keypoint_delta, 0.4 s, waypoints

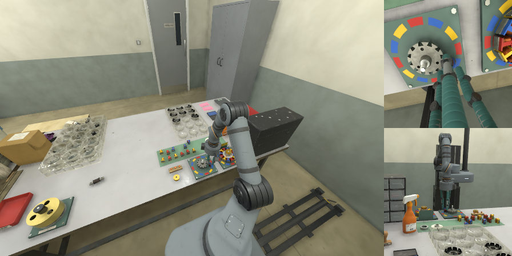R 124 770 540, -2 100 1, 62 1 79, 31. Base. Camera 820, 0 64 77, 100 0 0

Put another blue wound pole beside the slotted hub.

R493467507504500503496500498
